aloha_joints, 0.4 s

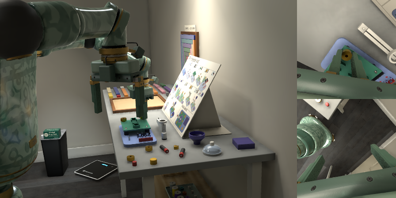R joints 112 43 -94 114 136 -110 43, 444 -173 216, 0 0 -100, 89 -46 0, 110. L joints 106 58 -118 101 112 -80 98, 483 336 56, 0 0 -100, 54 -84 0, 22. Torso joints 289. Base. Camera 532 -935 414, -2 97 -22, 100 0 -5
[1.847, 1.011, -2.055, 1.761, 1.949, -1.393, 1.709, 0.20, 1.952, 0.752, -1.648, 1.987, 2.366, -1.920, 0.751, 1.00, 0.289, 0.000, 0.000, 0.000]

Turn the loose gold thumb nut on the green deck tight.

[1.785, 1.022, -1.976, 1.758, 1.933, -1.436, 0.833, 0.00, 1.951, 0.752, -1.648, 1.986, 2.365, -1.920, 0.750, 1.00, 0.289, 0.000, 0.000, 0.000]
